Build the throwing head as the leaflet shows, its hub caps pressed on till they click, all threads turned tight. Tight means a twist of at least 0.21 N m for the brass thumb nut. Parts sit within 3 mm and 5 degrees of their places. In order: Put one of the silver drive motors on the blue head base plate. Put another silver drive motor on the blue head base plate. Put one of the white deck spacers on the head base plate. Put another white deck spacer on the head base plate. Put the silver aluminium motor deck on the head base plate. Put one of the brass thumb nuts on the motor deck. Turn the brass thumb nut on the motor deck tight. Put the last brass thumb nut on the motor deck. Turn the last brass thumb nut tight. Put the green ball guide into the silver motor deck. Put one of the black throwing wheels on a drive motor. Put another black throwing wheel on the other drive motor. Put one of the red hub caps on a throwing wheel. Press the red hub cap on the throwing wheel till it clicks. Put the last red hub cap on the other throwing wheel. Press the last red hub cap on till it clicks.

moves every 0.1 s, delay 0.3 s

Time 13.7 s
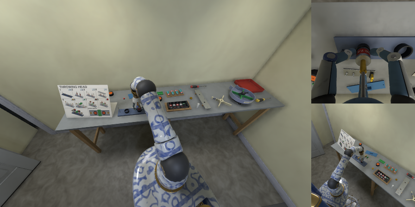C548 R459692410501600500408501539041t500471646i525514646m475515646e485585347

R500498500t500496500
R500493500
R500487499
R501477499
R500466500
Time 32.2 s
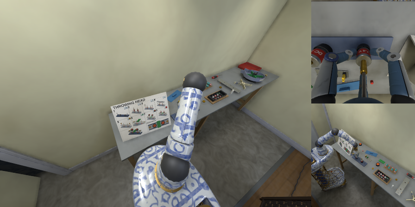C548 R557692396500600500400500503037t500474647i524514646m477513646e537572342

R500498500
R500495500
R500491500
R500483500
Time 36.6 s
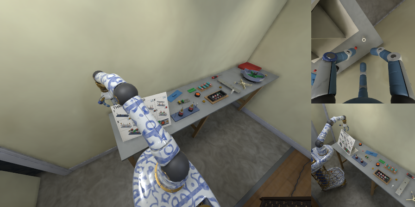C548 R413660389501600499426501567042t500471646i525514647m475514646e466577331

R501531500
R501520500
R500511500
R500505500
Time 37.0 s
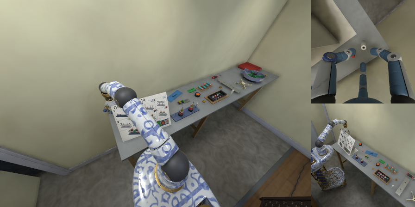C548 R413681389500600499426501567042t500471646i525514647m475514646e464585334

R500501500
hold
hold
R499503499
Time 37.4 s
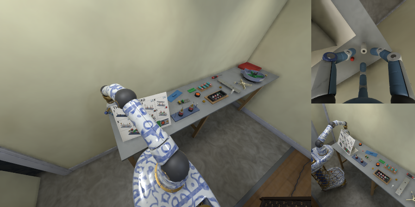C548 R413685389500600499426500567042t500471646i525514647m475514646e463588335

R499507499t500503500i497498499m502499500
R498513498t500505500i496498499m504498500
R498518498i496498500
R499516499501500500500t500502499i496498499m503498499
R500511500t500505498i492496497m507496497
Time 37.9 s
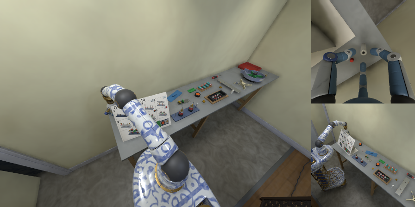C548 R413687389500600499426500567039t500473646i524513647m476514646e463589335

R500507500t500501500i499500500m501499500
R500504500t500503499i497498499m503498499
R500502500t500498501i503502502m497501502
Rt500498501
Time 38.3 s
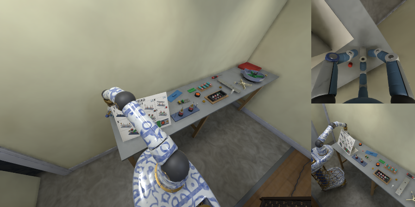C548 R412693389500600500426500567029t500477645i519511645m480511645e461592336

Ri503502501
Rt500501500i498499500m502499500
Rt500504500i496498500m504498500
Rt500504500m504498500
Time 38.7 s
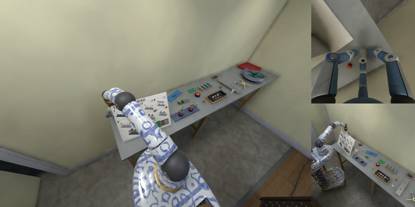C548 R412695389500600500426500567031t500476646i520512647m479511647e461593336

Rt500504500i496498500m504498500
Rt500504500i496497500m504498500
Rt500504500i496497500m504498500
Rt500504500i496497500m504498500
Rt500502500i498499500m505498500
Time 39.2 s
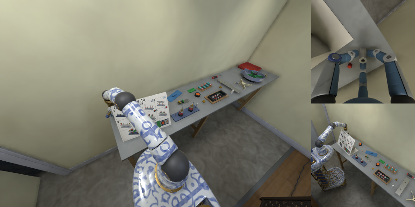C548 R412695389500600500426500567022t500481646i516510647m483509647e461593336

Rt500502499i497498498m503498498
Rt500505498i492496496m507496496
Rt500508496i488493494m510494494
Ri489494494m510494494
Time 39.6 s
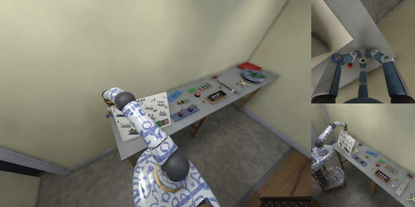C548 R412695389500600500426500567015t500484647i513508647m486508647e461593336

Rt500508496
Ri491494494
hold
Rm511496495
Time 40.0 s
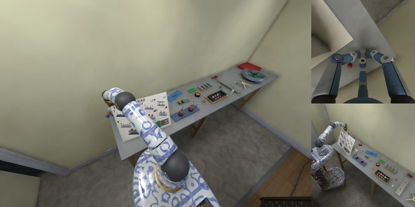C548 R412695389500600500426500567013t500485646i512507646m487506646e461593336

hold
R500499500
R500494500
R500487500
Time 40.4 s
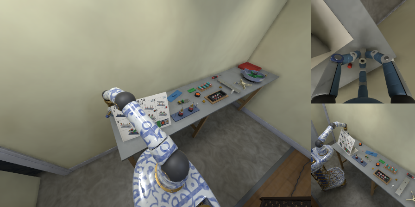C548 R412695389500600500426500567013t500485646i512507646m487506646e461593336

R500476499
R500466499
R501456500
R501450500i491493495
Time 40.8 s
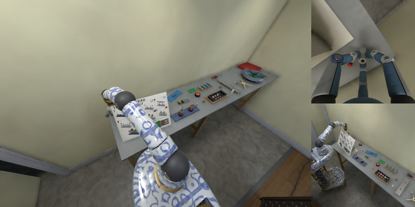C548 R412693389500600500426500567013t500485646i512507646m487507646e462591335

R500447500
R500447500
R500447500
R500446500
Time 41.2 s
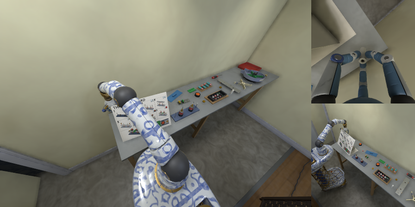C548 R412674389500600501426499567013t500485646i512507646m487507646e464582332

R501447499499499500500
R504449499
R511450500500498499500
R520454500500496499500
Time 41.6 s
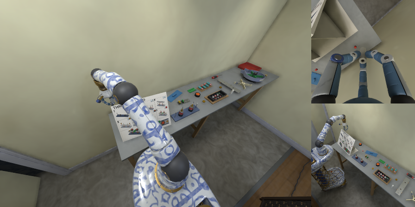C548 R412650389500600501426499567013t500485646i512507646m488507646e467575329

R533463500500494500500
R543474501500493500500
R549485501500492500500
R551494501500491499500
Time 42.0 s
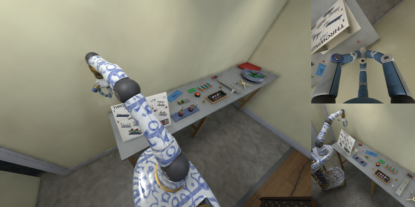C548 R417628389500600500424500565013t500485646i512507646m488507646e471569327

R553498500499490499500
R553499500499490499500
R553500501500491500500
R552500501500491500500
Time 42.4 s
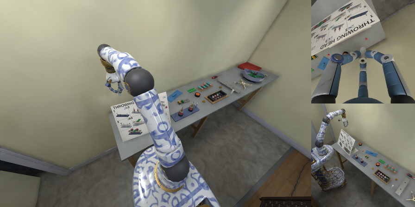C548 R437621389500600501416499555013t500485646i512507646m488507646e485555322

R552499500500492499500
R553500501500492499500
R553500501500492499500
R553499501500492499500i491493495m510494494
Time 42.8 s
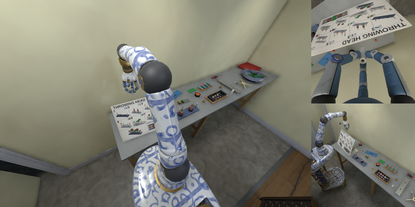C548 R458621389499600500410499544013t500485646i512507646m488507646e498548316

R553499501500493499500
R553500500500493499500
R552500500500493500500
R553500501500494500500
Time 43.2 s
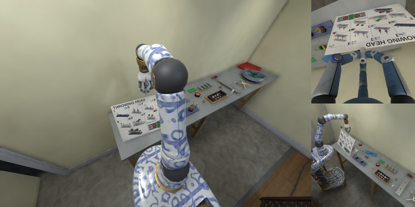C548 R484620389500600500405500530013t500485646i512507646m488507646e506543311

R553500502500494499500
R553500501500494499500
R552505501500494499500
R550512501500495499500
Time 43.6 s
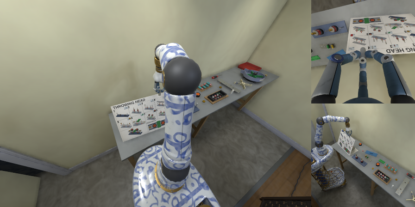C548 R508621389499600500402499520013t500485646i512506646m488507646e513542308

R543524501500496499500
R534535501500496500500
R522544500t500508496m509495495
R512550500500499499500
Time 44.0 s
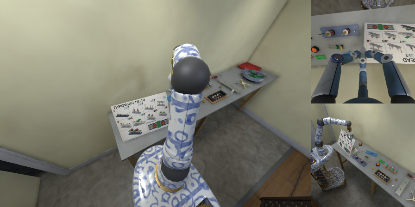C548 R528622389500600500401500512013t500485646i512506646m488507646e519543310

R505552500
R501551501
R500549500
R500544500
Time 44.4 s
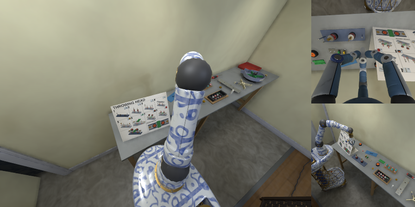C548 R542642389500600499400500507013t500485646i512506646m488507646e523546317

R500533500501500500500
R499523500
R499513500
R500506500
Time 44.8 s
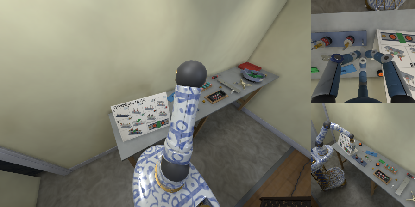C548 R542663389500600499400500507013t500485646i512506646m488507646e524552326

R500502500
hold
hold
hold
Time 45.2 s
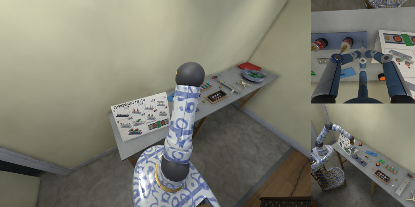C548 R542671389500600500400500507013t500485646i512506646m488507646e525555329

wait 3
R500501500
R500503500499500499500
R500505500
R500506500
R500506500
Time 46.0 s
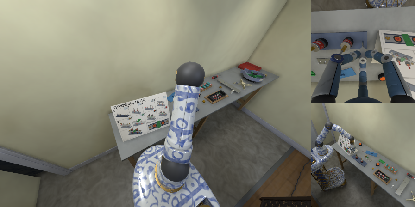C548 R542671389500600500400500507013t500485646i512506646m488507646e525555329

R500505500
R500505500
R500505500
R500504500
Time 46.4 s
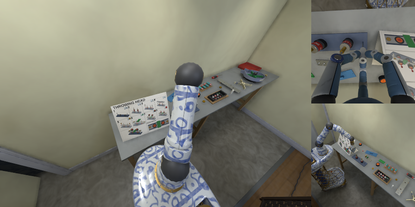C548 R542674389501600499400501507013t500485646i512506646m488507646e525556331

hold
hold
hold
R500504500
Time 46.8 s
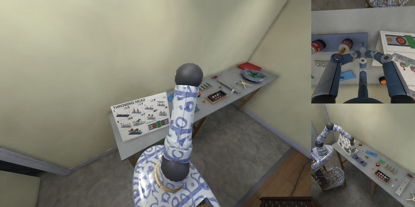C548 R542676389501600499400501507013t500485646i512506646m488507646e525557332

R500509500
R500515500
R501520500
R501523500
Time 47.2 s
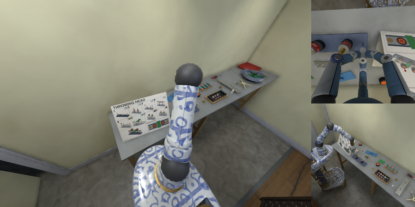C548 R542677389501600499400501507013t500485646i512506646m488507646e526557332

R500522500
R500519500
R500514499
R501508500
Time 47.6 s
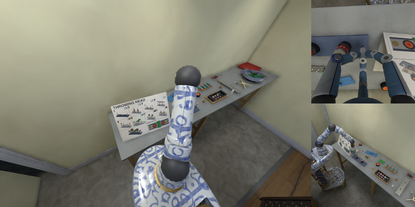C548 R542686389501600499400501507013t500485646i512507646m488507646e527561336

R501505500
hold
hold
R500500500
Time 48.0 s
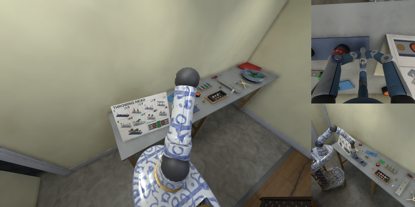C548 R542692389501600499400501507013t500485646i512507646m487507646e528565339

hold
Rt500506497i493495496m507496496
Rt500502499i498498499m502499499
Rt500499500i501500500m499500500
Rt500499500i501500500m499501500
Rt500498500i502501500m499501500
Rt500498500i502501500m498501500
Rt500496500i503502500m497502500
Rt500497500i504502500m497502500
Rm497502500
Rt500499500
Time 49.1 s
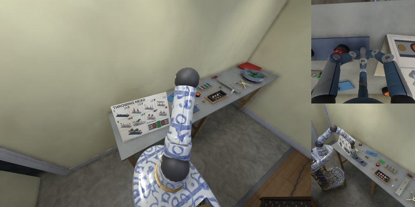C548 R542692389501600499400501507018t500482646i515508646m485508646e528565340

Rt500497500i503502500m497502500
R500499500e495500501
R500497500e495499500
R500492500e497496497
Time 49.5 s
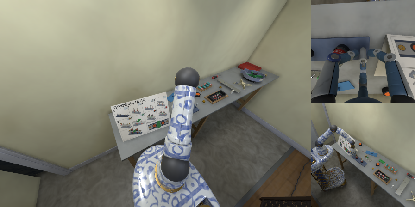C548 R542692389501600499400501507025t500480646i518510646m482510646e527565340

R500486499e498493493
R499475499e497487488
R500464500t500496500i503502500m497502500e496482483
R501457499t500494500i505503500m495503500e497480479
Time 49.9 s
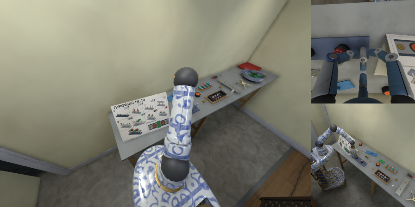C548 R542690389501600499400501507031t500477646i520512646m480512646e526564339

R502456499
R503463500
R504474500500499501500
R504486500t500500501
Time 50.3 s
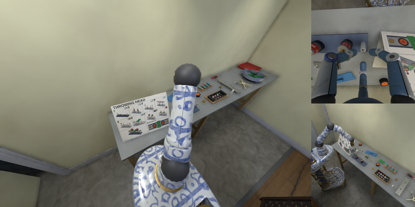C548 R542678389501600499400501507034t500475646i522513646m478513646e525557332

R504493500
hold
hold
hold
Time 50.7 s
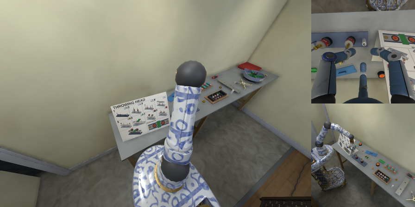C548 R544664389500600500400500506042t500471646i525515646m475515646e525552325

hold
hold
hold
R500501500
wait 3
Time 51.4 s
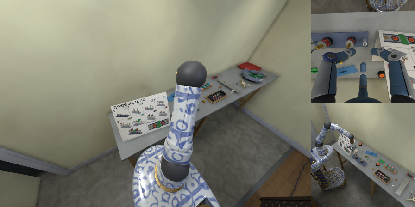C548 R544663389500600500400500506042t500471647i525515646m475515646e525552325

B500499500
B500496500
B500493500
B500489500
B500485500
B500481500
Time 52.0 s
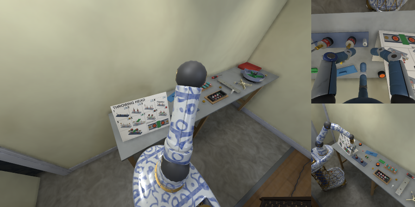C548 R544663389500600500400500506042t500471647i525515646m475515646e525552326

B500477500
B500474500
B500470500
B500467500
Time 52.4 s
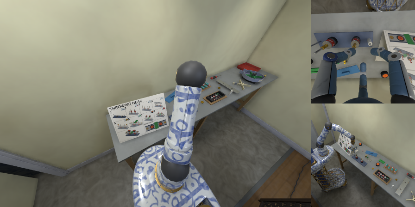C548 R544663389500600500400500506042t500471647i525515646m475515646e525552326

B499464500
B499461500
B500458500
B500455500
